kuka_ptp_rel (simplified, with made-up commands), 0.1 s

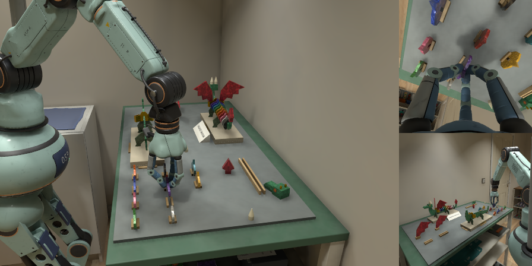R joints 34 41 90 4 45 -44, 453 -316 69, 0 0 -100, 99 12 0, 2, tips 0 -13 146, 5 4 146, -6 5 145. Torso joints 310. Base. Camera 449 -1036 514, 11 91 -39, 99 -11 1

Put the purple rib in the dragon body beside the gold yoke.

PTP_REL {A1 -1.28, A2 -2.56, A3 1.99, A4 -0.79, A5 0.71, A6 -2.25}
GRIP(0.0)
